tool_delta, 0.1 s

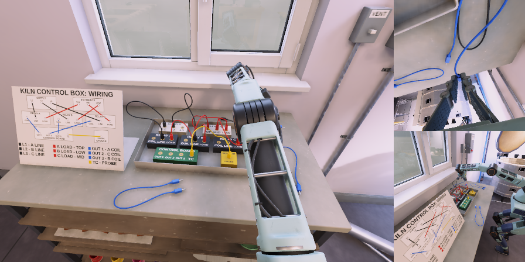R 340 507 674, 66 75 -11, 17 0 98, 11. Base. Camera 589, 0 63 77, 100 0 0

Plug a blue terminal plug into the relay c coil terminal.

R471481444501512510489 B500500500
